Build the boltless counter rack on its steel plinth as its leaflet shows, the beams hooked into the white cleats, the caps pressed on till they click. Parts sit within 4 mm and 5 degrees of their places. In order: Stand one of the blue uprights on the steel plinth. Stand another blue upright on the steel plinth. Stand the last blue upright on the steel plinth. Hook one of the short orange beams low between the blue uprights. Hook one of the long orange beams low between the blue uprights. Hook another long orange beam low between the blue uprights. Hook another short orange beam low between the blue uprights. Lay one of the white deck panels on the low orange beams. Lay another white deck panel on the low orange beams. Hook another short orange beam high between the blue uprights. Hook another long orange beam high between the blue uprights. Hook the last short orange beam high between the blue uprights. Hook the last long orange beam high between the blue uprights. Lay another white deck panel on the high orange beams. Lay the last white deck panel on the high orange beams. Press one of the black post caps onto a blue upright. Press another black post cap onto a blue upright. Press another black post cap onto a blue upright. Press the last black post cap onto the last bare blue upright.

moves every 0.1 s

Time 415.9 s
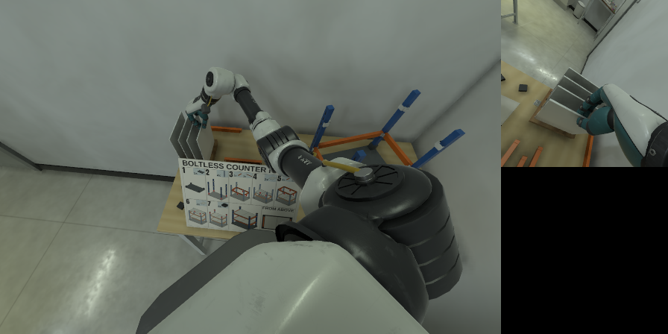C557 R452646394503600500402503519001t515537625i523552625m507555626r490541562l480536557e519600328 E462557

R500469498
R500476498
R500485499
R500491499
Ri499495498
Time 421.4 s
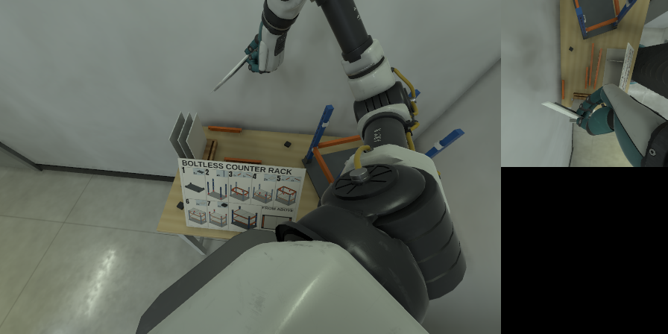C557 R501570382437547562541588475001t516537625i524553626m507554625r490541562l480536557e571574334 E462557

R499497499501499500500
hold
hold
hold
hold
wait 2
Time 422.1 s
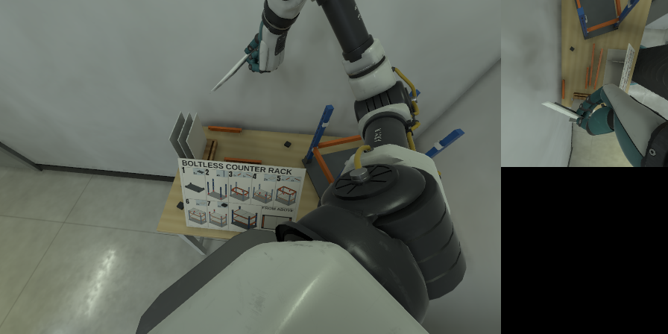C557 R501570382436547561542588476001t516537625i524553626m507554625r490541562l480536557e571574334 E462557

R497498499
hold
hold
hold
R499497498
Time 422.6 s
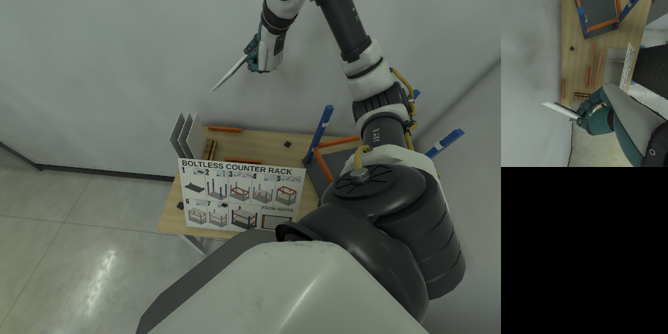C557 R501570382436547561542588476001t516537625i524553626m507554625r490541562l480536557e571574334 E462557

B497498495
B493493486
B487488475
B482484466
B477480457
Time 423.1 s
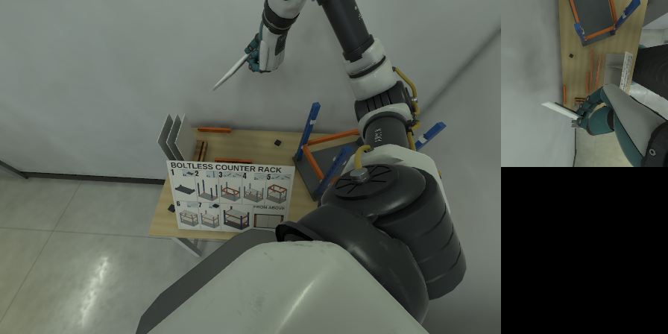C557 R502570382437547561542588476001t516537625i524553626m507554625r490541562l480536557e574574333 E462557

B473476449
B470474443
B468473440
B466472437
B466472437
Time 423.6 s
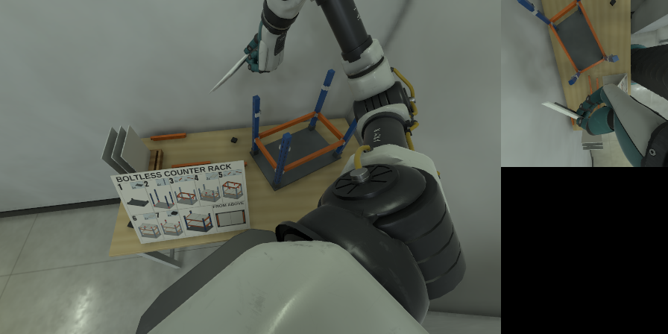C557 R501570382436547561542588476001t516537625i524553626m507554625r490541562l480536557e571574333 E462557

B467472438
B468473441
B471475446
B475478453
B480482461
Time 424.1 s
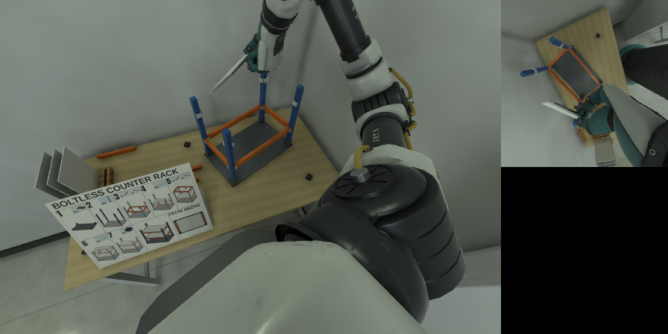C557 R500570382436547561541588476001t516537625i524553626m507554625r490541562l480536557e569575334 E462557

B484486470
B490491481
B495496491
hold
hold
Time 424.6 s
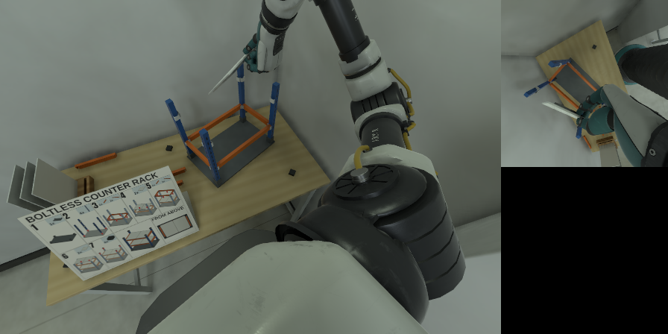C557 R500570382436547561542588476001t516537625i524553626m507554625r490541562l480536557e569575335 E462557

hold
hold
hold
hold
hold
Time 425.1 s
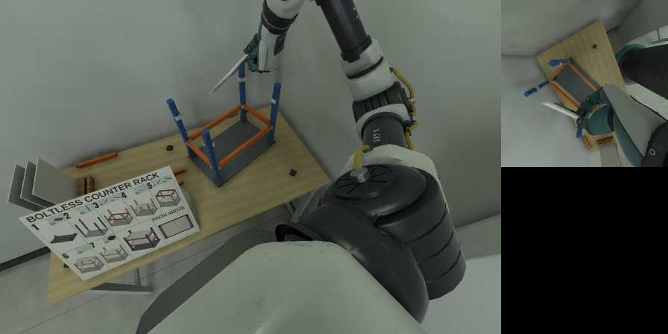C557 R501570382436547561542588476001t516537625i524553626m507554625r490541562l480536557e570574334 E462557

hold
hold
hold
R496508505499500502500
R492520512498500503500
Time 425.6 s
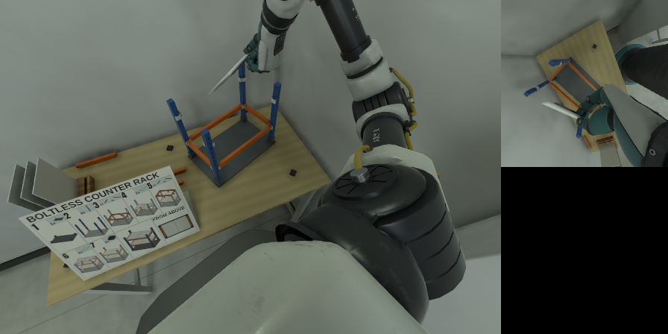C557 R500571383436547561541588476001t516537625i524553626m507554625r490541562l480536557e571575334 E462557

R489535520497501504500
R488543523497501505500
R489550523497502505500
R492553521498502504500
R496555518498502503500
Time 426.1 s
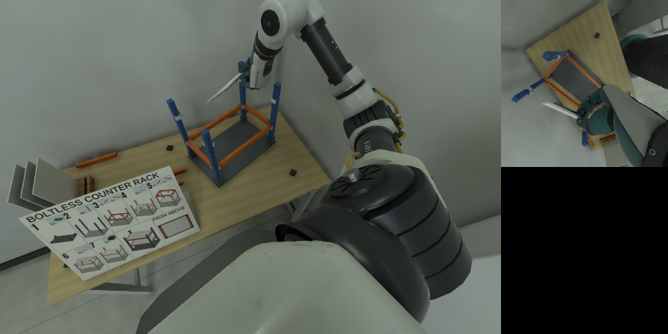C557 R495592393434546560535589470001t515537625i524553626m507554625r490541562l480536557e569585330 E462557

R499556515498502502500
R501553512498503502500
R503549509
R503538505499502500500
R503527502
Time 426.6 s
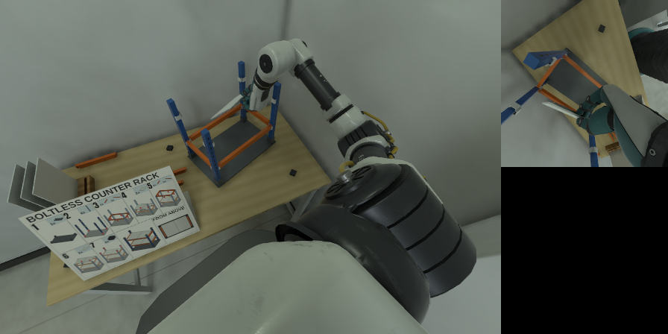C557 R496617400435547561532588466001t515537625i524553626m507554625r490541562l480536557e568594325 E462557

R501513500500501500500
R501505499
R500499498
hold
hold
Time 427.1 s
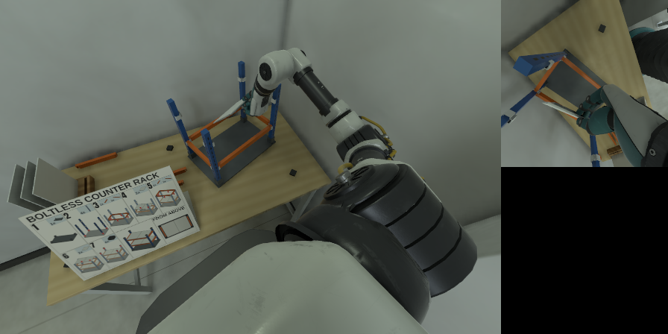C557 R497622400436547561532588465001t515537625i524553626m507554625r490541562l480536557e568595324 E462557

hold
hold
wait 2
R500498499
hold
hold
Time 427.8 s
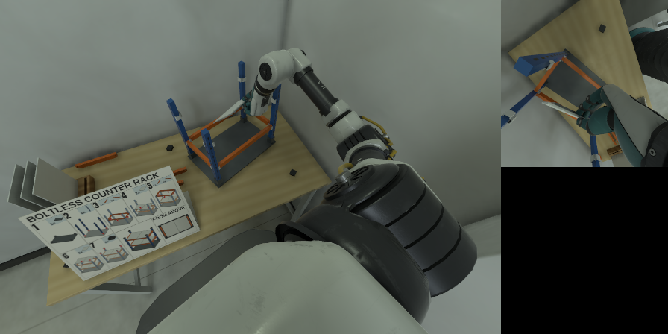C557 R497622400436547561532588465001t515537625i524553626m507554625r490541562l480536557e568595324 E462557

R502500506499502502500
R503502514497503504500
R504504519496505505500
R504505520496505505500
R504505517497504504500
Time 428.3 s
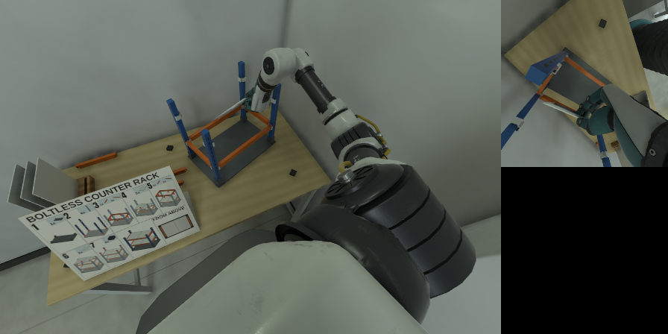C557 R498624407437547562525588459001t515537625i524553626m507554625r490541562l480536557e565595325 E462557

R504505514498503503500
R503505508
R502505504
R501503501
R501501500
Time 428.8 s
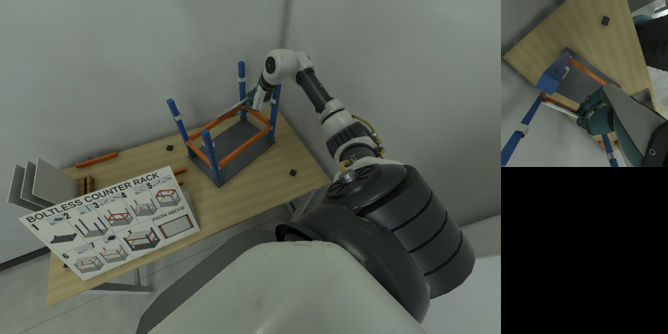C557 R500627412437547563522587457001t515537625i524553626m507554625r490541562l480536557e562596327 E462557

hold
hold
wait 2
R500497499500500501500
hold
hold
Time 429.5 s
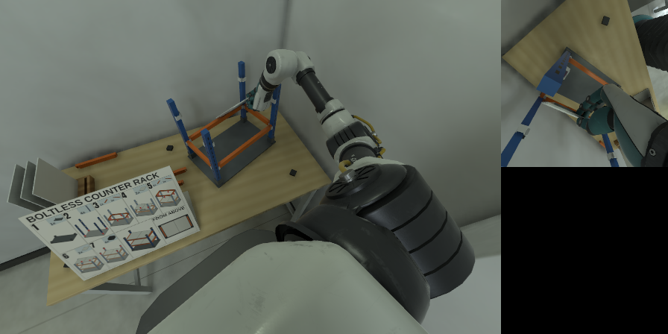C557 R500628412437547562521587456001t515537625i524553626m507554625r490541562l480536557e562596327 E462557

hold
R500501499
R501505499500500501500
R503509496
R506510493
R509512489501499500500
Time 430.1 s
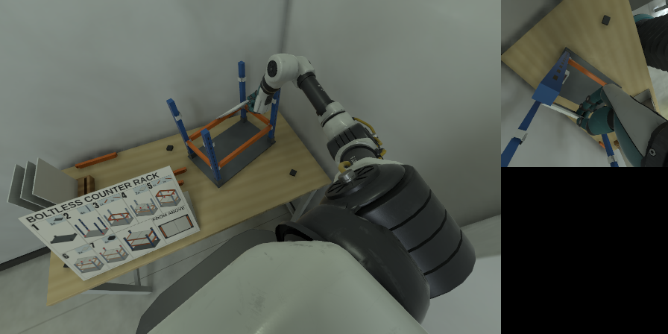C557 R501631411437546562521587456001t515537625i524553626m507554625r490541562l480536557e563596325 E462557

R510514488501499499500
R510516487501499499500
R510516488
R509518489
R508518490501499499500
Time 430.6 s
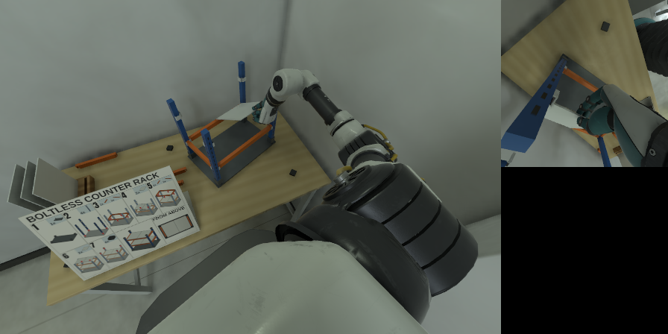C557 R506639406437546562522588457000t515538624i524552625m507554625r490541562l480536557e570598321 E462557

R507519490
R507519491m499494497
R507520492
R506520493500499499500
R505518494
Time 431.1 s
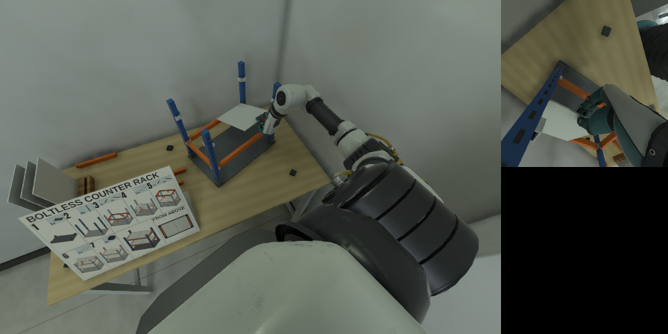C557 R510650403436546562523588458000t515539624i524553626m507555625r490541562l480536557e572600317 E462557

R504516496501499499500
R503510497
R502504498
hold
R500499499
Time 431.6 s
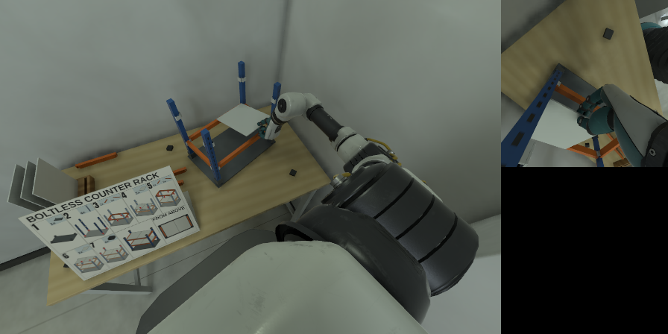C557 R511655402436546561525588459000t515539624i524553626m507555625r490541562l480536557e573601315 E462557

hold
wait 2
Rt499489500i500505501m501505500
Rt498485501
Rt499482502i499505501m502505500
Rt498482500i500505500m502505499
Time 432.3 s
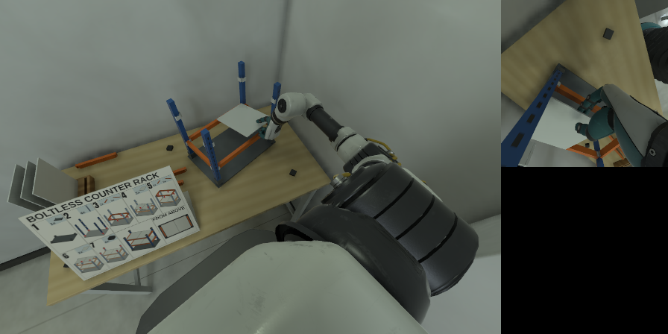C557 R511655402436546561525588459021t514524625i523559627m509561626r490541562l480536557e573601315 E462557

R499498499500499500500t497484499i501505500m502505499
Rt498490499i503504500m501505499
Rt499496500i504504500m500505499
Ri503500500m499506500
Rt500501500i501497499m498508501
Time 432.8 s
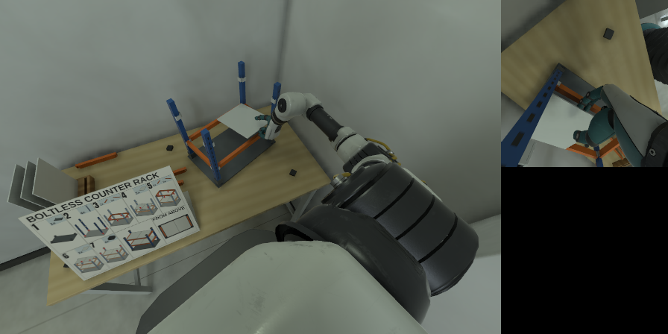C557 R511655402436546561525588459041t512512625i528565627m509570625r490541562l480536557e572601315 E462557

Ri498492498m499509502
Ri496490497m501509501
Rm502509501
Rm502508500
Rm502508500
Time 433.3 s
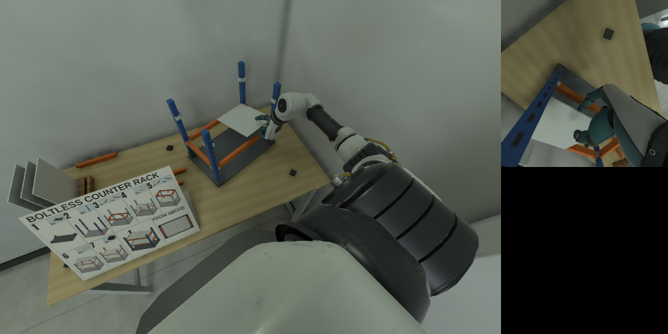C557 R511655402436546561525588459042t512513624i525557625m510583626r490541562l480536557e572601315 E462557

Rm502507499
R499499499499502498500
R499500499496504496500
R498502499493506494500
R498504500491508493500
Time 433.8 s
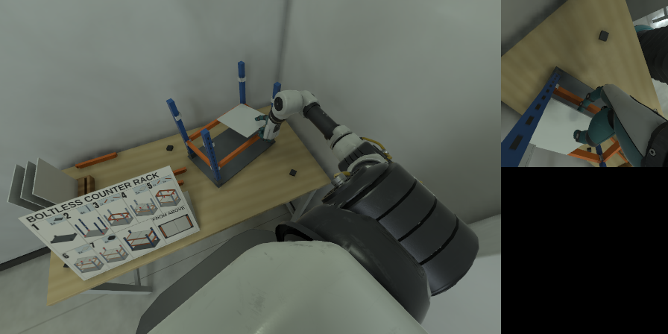C557 R511656402442553561527584453046t512513624i524557625m512590626r490541562l480536557e570602316 E462557

R498505500489509492500
R498505501489509492500
R498504501489509492500
R497504501488509492500
R497503501488508492500
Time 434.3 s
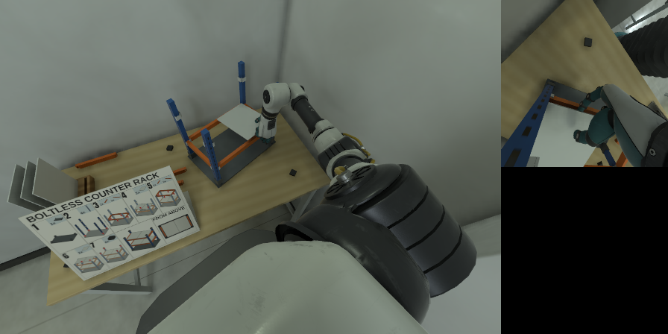C557 R511660403459571557528569434046t512513624i524557625m512590626r490541562l480536557e558603322 E462557

R497503501489507493500
R498502501491505493500
R499501500492503494500
R500501498493501496500
R502501497495500498500
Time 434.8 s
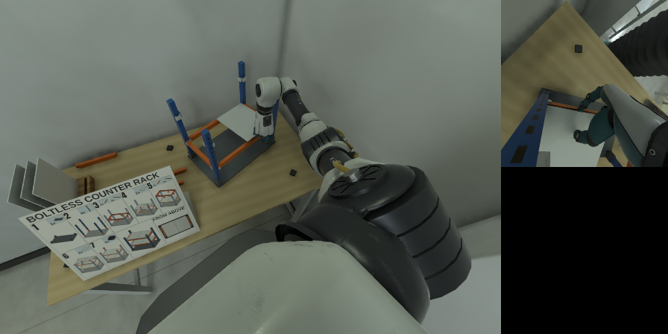C557 R511662403469582548530556423045t512513624i524556624m512590626r490541562l480536557e547601328 E462557

R503502496
R503502495
R503503495
R502504496
R503502495
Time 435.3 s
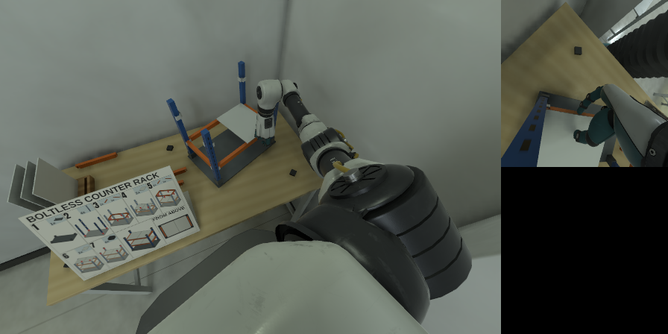C557 R512665402469583547530555422045t512513624i524555624m512590626r490541562l480536557e547601327 E462557

R505497493t500499500m497500500
R507489492m495500500
R507484491
R507481492m495501500
R507480492t500499500
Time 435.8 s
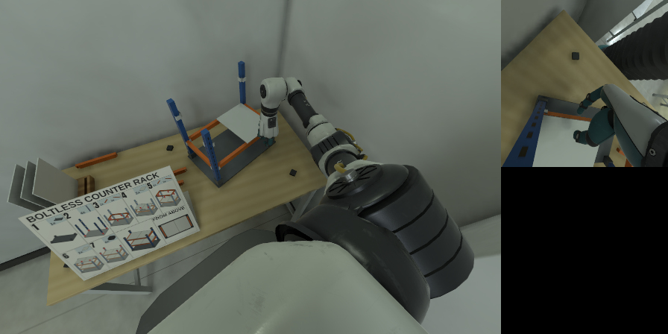C557 R515660398469583547530555423046t512512624i524555624m506591626r490541562l480536557e553602325 E462557

R505483493
R503489495
hold
R500497499
hold
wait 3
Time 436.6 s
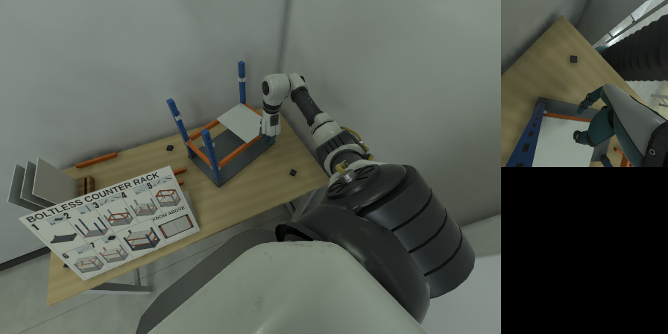C557 R517656397469583547530555422047t511511624i524555624m505591626r490541562l480536557e556601325 E462557

R495505504
R490513509
R487517511
R488514509
R491507507
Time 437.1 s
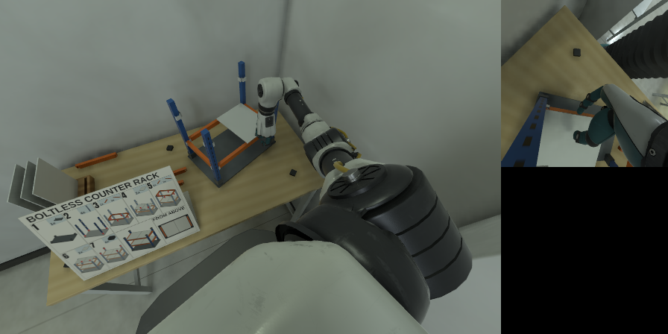C557 R513663401469583546530555422047t511511624i524555624m505591626r490541562l480536557e549601327 E462557

R494502505
R497498502
hold
R503495496
R506492492
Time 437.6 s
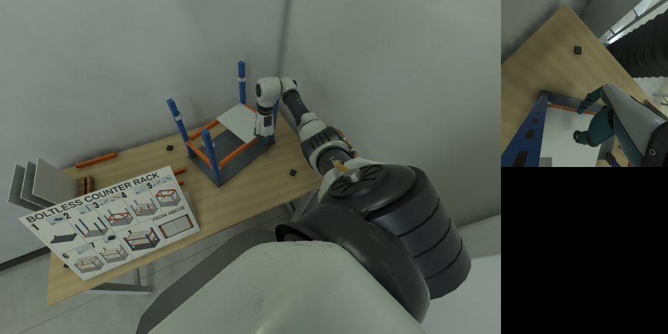C557 R512662402469583547530555422047t511511624i524555624m505591626r490541562l480536557e547601328 E462557

R510487488
R511485486
R510484488
R507488491
R503491495
